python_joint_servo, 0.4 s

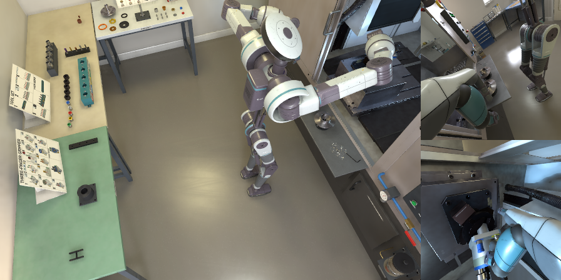R joints 110 4 -117 70 78 -42 -50, 881 151 325, 82 -28 -50, -8 81 -58, 84, tips 28 43 116, 38 180 116, -4 115 151. L joints 112 97 -121 122 116 -63 -73, 368 420 194, 1 1 -100, -6 100 1, 19, tips 22 -31 153, 22 -85 155, 9 -55 93. Torso joints 571. Base. Camera -615 -1071 1805, 11 52 -84, 96 -28 -5
right.servo_j([1.917, 0.075, -2.034, 1.216, 1.359, -0.724, -0.865])
right.gripper.move(0.084)
right.move_thumb(0.028, 0.043, 0.116)
right.move_index(0.038, 0.180, 0.116)
right.move_middle(-0.004, 0.115, 0.151)
left.servo_j([1.959, 1.700, -2.119, 2.122, 2.016, -1.091, -1.281])
left.gripper.move(0.019)
left.move_thumb(0.022, -0.031, 0.153)
left.move_index(0.022, -0.085, 0.155)
left.move_middle(0.009, -0.055, 0.093)
torso.move(0.571)
base.move(0.000, 0.000, 0.000)

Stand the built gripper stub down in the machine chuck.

right.servo_j([1.923, 0.078, -2.038, 1.236, 1.330, -0.724, -0.827])
right.gripper.move(0.078)
right.move_thumb(0.027, 0.044, 0.116)
right.move_index(0.038, 0.181, 0.116)
right.move_middle(0.006, 0.103, 0.153)
left.servo_j([1.960, 1.699, -2.118, 2.123, 2.015, -1.091, -1.278])
left.move_index(0.022, -0.085, 0.154)
base.move(0.000, 0.000, 0.001)
